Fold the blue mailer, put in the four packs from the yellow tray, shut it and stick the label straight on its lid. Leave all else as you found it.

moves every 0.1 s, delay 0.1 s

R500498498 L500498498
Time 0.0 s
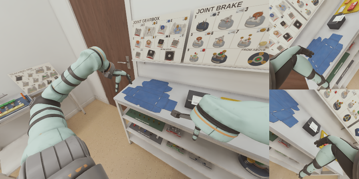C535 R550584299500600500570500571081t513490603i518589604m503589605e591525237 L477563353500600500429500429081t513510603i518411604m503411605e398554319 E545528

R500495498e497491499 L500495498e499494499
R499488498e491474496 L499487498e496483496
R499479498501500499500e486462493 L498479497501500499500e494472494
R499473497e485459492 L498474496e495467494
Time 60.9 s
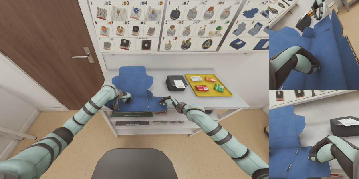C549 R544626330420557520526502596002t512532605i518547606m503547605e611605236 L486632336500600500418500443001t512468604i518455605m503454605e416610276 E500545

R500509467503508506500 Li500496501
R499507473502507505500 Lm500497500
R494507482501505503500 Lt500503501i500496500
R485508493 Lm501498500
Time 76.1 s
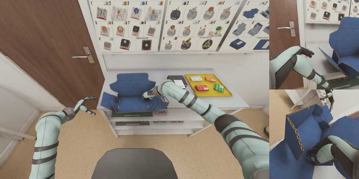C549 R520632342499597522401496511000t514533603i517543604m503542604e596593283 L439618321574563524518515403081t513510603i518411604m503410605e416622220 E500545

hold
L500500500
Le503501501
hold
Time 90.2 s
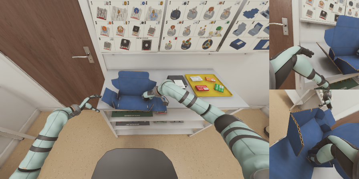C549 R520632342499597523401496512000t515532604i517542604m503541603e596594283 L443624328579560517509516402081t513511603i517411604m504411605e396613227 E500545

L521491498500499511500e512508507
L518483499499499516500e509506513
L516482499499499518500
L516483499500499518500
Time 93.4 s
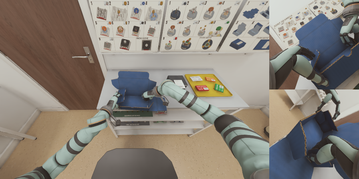C549 R520632342499597523401496511000t515532604i517542604m503541603e596594283 L476619330528580553490557418070t513506604i517423605m504423605e408619241 E500545

Lt500493501i500506500m500503500
Li500506500m500502500
Lt500494501m500502500
Lt500494501m500502500
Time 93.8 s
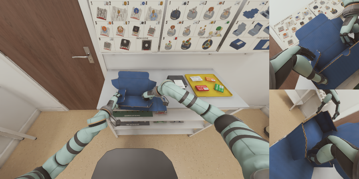C549 R520632342499597523401496511000t515532604i517542604m503541603e596594283 L475619330528580553490557418064t513503605i517426605m504427605e408619241 E500545

Li500505501
hold
Li500505500m500501500
hold
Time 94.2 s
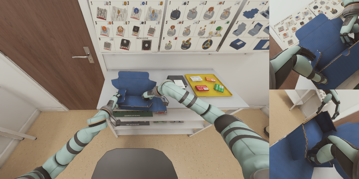C549 R520632342499597523401496511000t515532604i517542604m503541603e596594283 L475619330528580553490557418061t513502605i517427606m504429605e408619241 E500545

hold
Lt500494500
hold
hold
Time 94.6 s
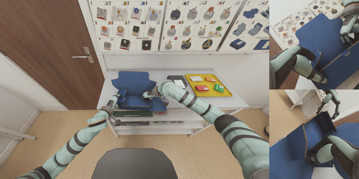C549 R520632342499597523401496511000t515532604i517542604m503541603e596594283 L475619330528580553490557418060t513501605i517428605m504429605e408619241 E500545

Lt500494500i500504500m500502500
Li500505500
Lt500494501
Lt499494501i500506500m500502500
hold
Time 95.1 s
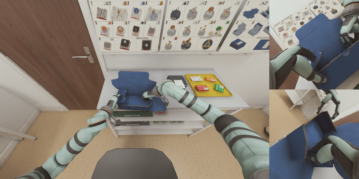C549 R520632342499597523401496511000t515532604i517542604m503541603e596594283 L475619330528580553490557418057t513500605i517429605m504431605e408619241 E500545

Lt500496500i500504500m500501500
Lt500498500i500502500m500499500
L501499500499500501500t500499500i500501500
L501500501496501503500t499500500
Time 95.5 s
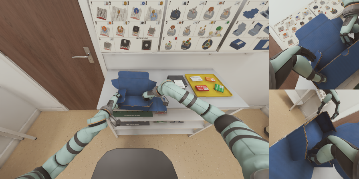C549 R520632342499597523401496511000t515532604i517542604m503541603e596594283 L475619330528580553490557418055t513499605i517430605m504432605e408619241 E500545

L502500503493502505500
L503501504490503508500
L503501504487504509500e501494531
L503503504485506507500i501500500
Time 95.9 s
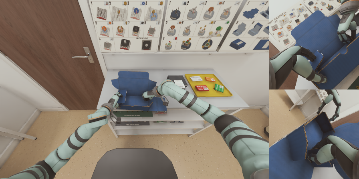C549 R520632342499597523401496511000t515532604i517542604m503541603e596594283 L476620331523587544484548414056t513500605i517431605m504431605e408618248 E500545

L502505504484507505500t500500499
L501506504484508504500
L500508504484508504500
L498509503484506504500
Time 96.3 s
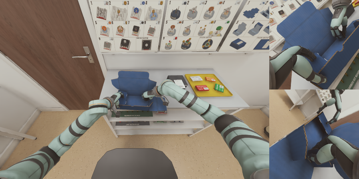C549 R520632342499597523401496512000t515532604i517542604m503541604e596594283 L477622332518596520471525408057t513500604i518431605m504431605e408614260 E500545

L496509502485505503500
L495507499490504503500t500498500i500494500m499494500
L496504495495503502500
L497502492499504501500t500497500
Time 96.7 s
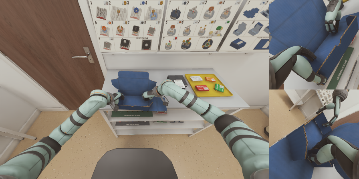C549 R519632342498597522401496511000t515532604i517542604m503541604e596594282 L475626331514599500462505407058t513500604i518430605m504429605e407611267 E500545

L497501492501506501500
L496500496502510502500
L495499500502515502500m499502501
R501507499 L495499501501517502500
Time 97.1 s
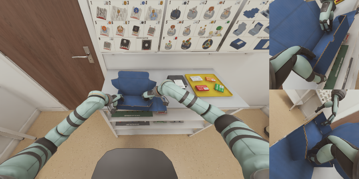C549 R519632342498597523401496511000t515532604i517542604m503541604e596594283 L474626329511599499453505412061t513497604i518425605m504422605e403609266 E500545

L495499501501517502500m499503501
L495500502502517502500m499504500
L495500502502517502500
L495500501501517503500m499504500
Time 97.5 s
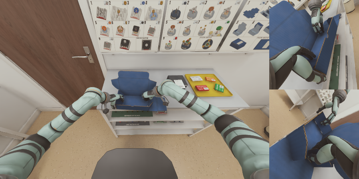C549 R519632342498597523401496511000t515532604i517542604m503541604e596594283 L472626329508600499431505428060t513497604i518425605m503422606e398604268 E500545

L495500502502517503500m500505500
L496499503503517503500
L498499503504517504500
L498499503505516505500m500505499e502496507
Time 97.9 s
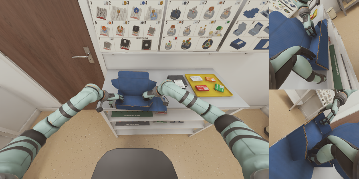C549 R519632342498597522401496511000t515532604i517542604m503541604e596594282 L470627330504600501414504449060t513497604i518425605m503423606e395600272 E500545

L498500503505516505500
L499500503505516505500
L498499503505516505500
L498499503505516504500
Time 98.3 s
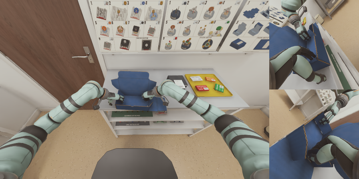C549 R519632342498597522401496511000t515532604i517542604m503541604e596594282 L469627332498600509404501473059t513497604i518425605m503425605e395597275 E500545

L498499503505515504500
L498499503504513504500
L499500502503510503500i499500500m500502500
L499500501502505502500
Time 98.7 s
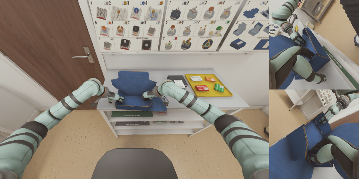C549 R519632342498597522401496511000t515532604i517542604m503541604e596594282 L468627333495598517400496496059t513497604i518424605m503425605e396595278 E500545

hold
L500499500
hold
Lt501491500i501500500m500499500
Lt502480501
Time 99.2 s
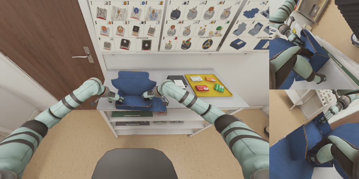C549 R519632342498597522401496511000t515532604i517542604m503541604e596594282 L468627334494598519400494500059t513497604i517424605m503425605e396595279 E500545

Lt501481501
Lt501482500i500514500m500511501
Lt502481498
Lt503482497
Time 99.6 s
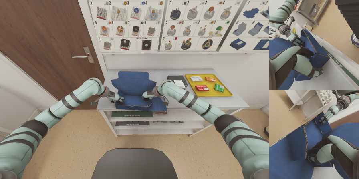C549 R520632342498597522401496511000t515532604i517542604m503541604e596594282 L468627334494598519400494500039t514477605i518425605m503426605e396595279 E500545

Lt502487497i500506500m500504500
Li500503500
Lt501490496
Lt500488495
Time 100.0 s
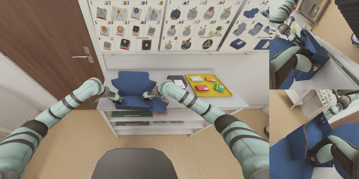C549 R520632342499597522401496511000t515532604i517542604m503541604e596594282 L468627334494598519400494500018t516463603i518432606m503432606e396595279 E500545

Lt500486494
Lt499485493m500503499
Lt499485493
Lt498499500i499503500
L502501500500501499500t499493496i499511498m501508498
L503502501501502499500t501483490i499518496m501511497
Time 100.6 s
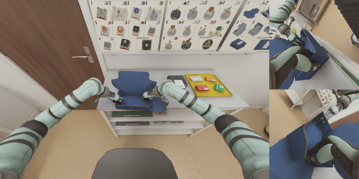C549 R520632342499597522401496511000t515532604i517542604m503541603e597594282 L468627334495598519400495500018t515462603i518432606m503432606e396595279 E500545

L502503501502502499500t501479489
L502504501502501498500t502476486i500516497
L502505502501501498500m500507499
L503506502501502498500
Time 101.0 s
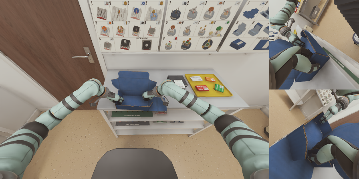C549 R520632342499597523401496512000t515532604i517542604m503541603e597594283 L469628334498598522400498503016t515463603i518435605m504435605e396596278 E500545

L504508502502502498500t502477488
L504509503502501499500t501477488i499516497m500508498
hold
hold
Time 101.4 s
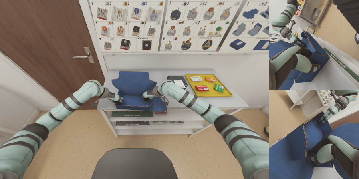C549 R520632343499597523401496512000t515532604i517542604m503540603e597594283 L469628335502597524400501505016t515465603i518436604m503437604e397597277 E500545

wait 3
L503505502
L502503502
L502501501
L502499501
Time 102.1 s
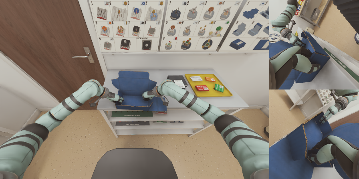C549 R520632342499597523401496512000t515532604i517542604m503540603e597594283 L469628335502597524400501505015t515465603i518437604m503437604e396597277 E500545

L502499501
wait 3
L503499500500500500500
hold
hold
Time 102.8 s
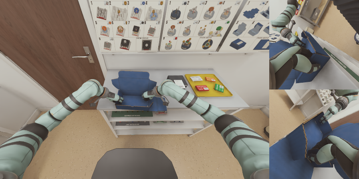C549 R520632342499597523401496512000t515532604i517542604m503540603e597594283 L469628334502597524400500505015t515465604i518437605m503437604e396597276 E500545

L501499500500500499500
L501499500500500497500
L501499500500500496500
L500499500500500496500
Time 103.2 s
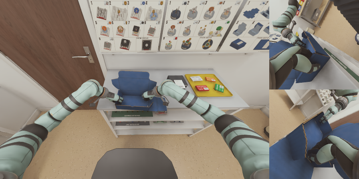C549 R520632342499597522401496512000t515532604i517542604m503540603e597594282 L469628334504597524400503505015t515465604i518438605m503438604e396597275 E500545

L500499501500500496500
L500499501500500497500
hold
hold
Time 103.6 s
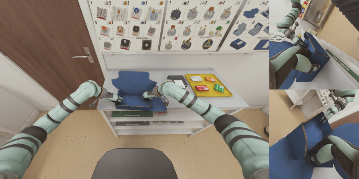C549 R520632342499597522401496512000t515532604i517542604m503540603e597594282 L468628334510597524401508505013t515464603i518438605m503437604e395598274 E500545

hold
hold
hold
hold
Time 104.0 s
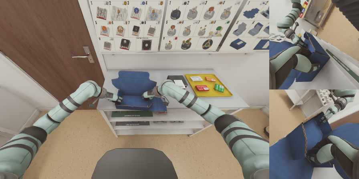C549 R520632342499597522401496512000t515532604i517542604m503540603e597594282 L468628334510597524401509505013t515463603i518438605m503438604e395598273 E500545

hold
hold
hold
hold
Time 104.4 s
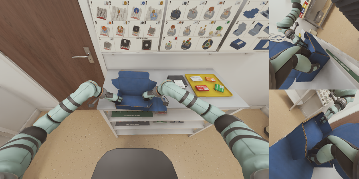C549 R520632342499597522401496512000t515532604i517542604m503540603e597594282 L468628334510597524401509505013t515463603i518438605m503438604e395598273 E500545

hold
L501498500
L500498500
L499499500
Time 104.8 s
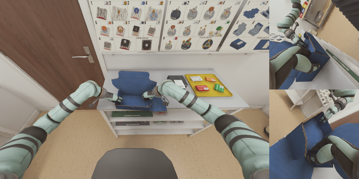C549 R520632342499597522401496512000t515532604i517542604m503540603e597594282 L468628334510597524401509505013t515463603i518438605m503438604e395598273 E500545

L498499500t502482490i500512497
L497498500t501487494i500509498m500504499
L497498500i500510498m500505499e501502498
Lt502485492i499513497m500507498
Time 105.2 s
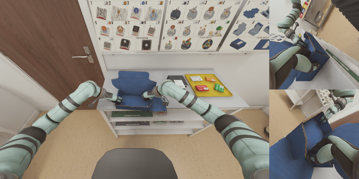C549 R519632342498597522401496511000t515532604i517542604m503540603e596594282 L467628334510597524401509506012t515461602i518437605m503436605e394598273 E500545

L498499500t502483491i499516497m501509498
Lt502482490i499517496m501509497
Lt502481490i500518496m501511497
hold
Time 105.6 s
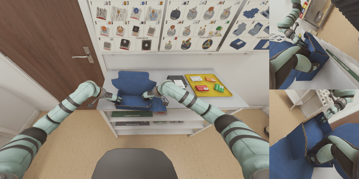C549 R519632342498597522401496511000t515532604i517543604m503540603e596594282 L467628334510597524401509506012t515461602i517436605m504436605e395599273 E500545

hold
Lm500510497
hold
hold
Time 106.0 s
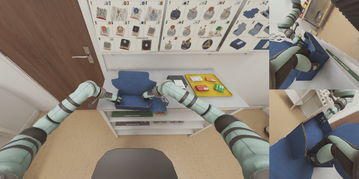C549 R519632342498597522401496511000t515532604i517542604m503540603e596594282 L467628334510597524401509506010t515460602i518437605m504437604e395599273 E500545

hold
hold
hold
hold
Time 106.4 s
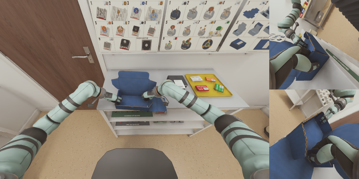C549 R519632342498597522401496511000t515532604i517542604m503540603e596594282 L467628334510597524401509506009t515460602i518438605m504438604e395599272 E500545

hold
hold
hold
hold
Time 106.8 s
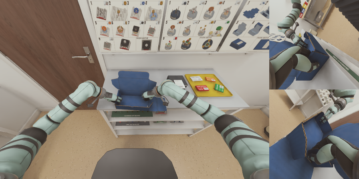C549 R519632342498597522401496511000t515532604i517542604m503540603e596594282 L467628334510597524401509506009t515460602i518438605m504438604e395599272 E500545

hold
hold
Lt502483491
hold
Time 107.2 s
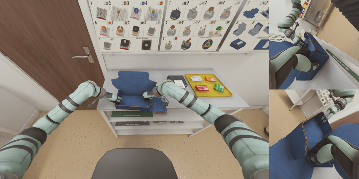C549 R519632342498597522401496511000t515532604i517542604m503540603e596594282 L467628334510597524401509506009t515460602i518439605m504438604e395599272 E500545

hold
hold
hold
hold
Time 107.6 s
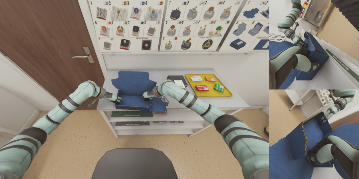C549 R519632342498597522401496511000t515532604i517542604m503540603e596594282 L467628334510597524401509506008t515459602i518439605m504438604e395599273 E500545

Lt503482491i499517495m500510497
hold
hold
Lt502482491
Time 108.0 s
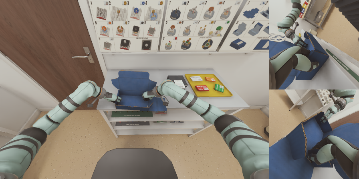C549 R519632342498597522401496511000t515532604i517542604m503540603e596594282 L467628334510597524401509506004t515458602i518442604m504441604e395599273 E500545

R501505499t501515494i500491496m501497498
R501502499t500501500i500499500m500499500 L501498500
R501499499t500499500i500501500m500501500
Rt499499500i500502500m499502500 Lt503481490i499515495m500509498
Rt500499500i500502500m500502500
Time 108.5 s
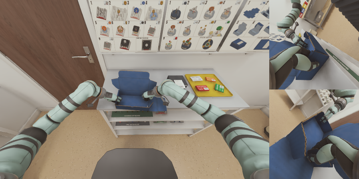C549 R520632342499598522401496511000t515530604i517543605m503541604e597593282 L467628334510597524401509506004t515458603i518442604m503441604e395599272 E500545

Rt500498500i500503500m500503500 L501499499
Rt499493500i500508500m500509500
Rt498492500i500510500m500510501
R500495498t498491501i500509501
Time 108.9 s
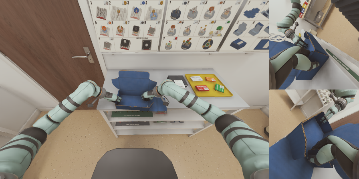C549 R520632341499598522401497511007t515529603i517549604m503547604e597593282 L467628334510597524401509506004t515458603i517442604m503441604e395599272 E500545

R500487496t497491501i501506501
R500479495t499497501i501501501
R500471494t500502500i500498500 Lt500486493i500512497m500505498
R498468493499502500500t500504500i500498500 Lt500489494i500510497m500504498
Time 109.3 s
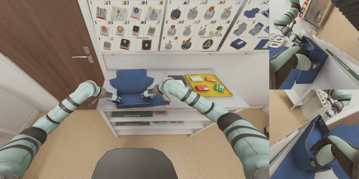C549 R520626340499597522401497511021t512521605i518556605m503553605e598591283 L467628334510597524401508506003t516458603i517442604m503443604e395599272 E500545

R493468494498507501500t500504500 Lt500489495
R490473496497512502500
R487482498497515502500
R485487500496517502500 Lt499487494i500511497
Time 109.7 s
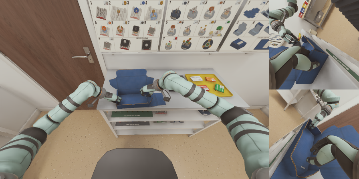C549 R516613338500598519403496525016t513525605i518554605m503553605e599585286 L467628334510597524401508505004t516459603i517442604m503443604e395599272 E500545

R485489500496517503500
R487491500497516503500 L500498499500500499500
R490493499498513502500
R493494499498509501500
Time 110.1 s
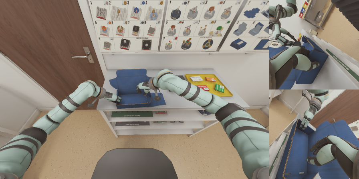C549 R510609338501599514413494548016t513525605i518554605m503553605e595584290 L467628334510597524401509505004t516459603i517442604m503442604e395599272 E500545

hold
R499498499500501500500
R500499499
hold
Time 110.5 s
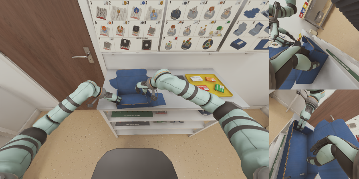C549 R509609338501599512416495554016t513525605i518554605m503553605e593583292 L467628334510597524401509505004t516459603i517442604m503442604e395599272 E500545

hold
hold
R501498498 L500498498
R501498497
Lt499488495m501505499
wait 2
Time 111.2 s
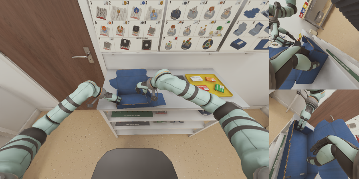C549 R509608338501599512416494553016t513525605i518554605m503553605e593583292 L467627334510597524401509505004t516459603i517442604m503442604e395599272 E500545

R485498499499505501500t500502500i500498500m501499500e484506506 L499499495500504500500
R469497499498511502500t500505500i500496500m501496501 L499498492500507500500
R464497499498513502500t500505500i500495500 L498498491500508500500
R466497498499512501500t500505500i500495500m500495500 L498499492500508500500
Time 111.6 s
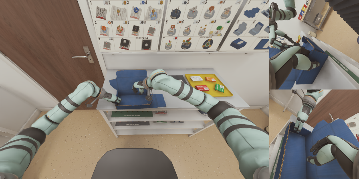C549 R502608338501599510420494560013t513527605i518552605m504552605e586585294 L467627332511597523401509511004t516459603i517442604m504442604e394598272 E500545

R480497498500507501500t500503499i500498499m500499499 L499499494500505500500
R494497498t501512496i499493497m500496498 L500498497500502500500
Rt500503499i500498500m500499500
R502499499500500500500t501508497i500495499m500497499
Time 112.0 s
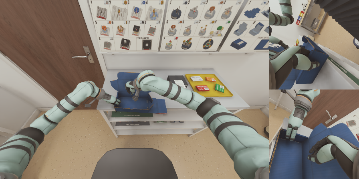C549 R493607338500600509428494569002t513533604i518547604m504548605e578585298 L466627330513597522402509518004t516459603i517442604m504442604e394598272 E500545

Rt502513494i500491496m500495498
R499499499500501500500t502514494i499490496
R494499500500504500500t501511496i499492497
R488500502499509501500t502508496i499493497m500498499
